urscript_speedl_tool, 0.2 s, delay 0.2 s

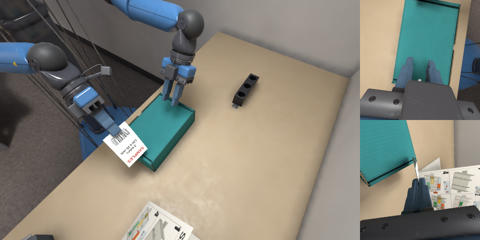R -192 428 247, 55 70 -46, 54 -71 -44, 0. L -45 464 382, -29 86 -43, -80 3 59, 28. Base. Camera 617, -2 84 54, 100 3 0

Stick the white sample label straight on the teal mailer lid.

speedl(in_tool([0.224, 0.006, 0.018, 0.01, 0.13, -0.10]), a=5) # right
rq_move(255) # right
speedl(in_tool([0.000, 0.000, 0.000, 0.00, 0.00, 0.00]), a=5) # left
rq_move(179) # left
set_base([0.000, 0.000, 0.00])
